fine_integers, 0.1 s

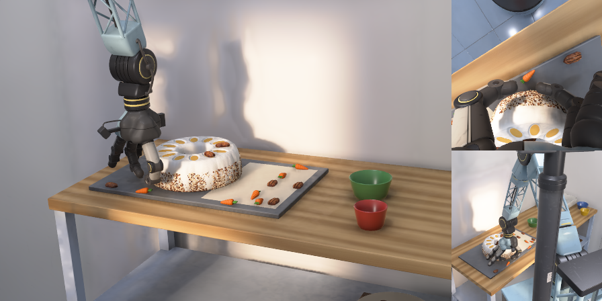R 606 3 47, 0 1 -100, 17 99 1, 32, tips 0 -29 158, 30 125 157, 0 27 160, -30 125 157. Base. Camera -303 -1434 669, 60 74 -32, 76 -64 -6
60562,301,4736,2620,31279,114,3241,0,-2893,15757,3034,12490,15680,0,2678,16022,-3034,12466,15682,0,0,0

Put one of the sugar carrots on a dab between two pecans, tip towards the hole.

60564,297,4618,2599,31288,114,3249,0,-2902,15809,3034,12440,15663,0,2676,16029,-3034,12466,15709,6,0,2
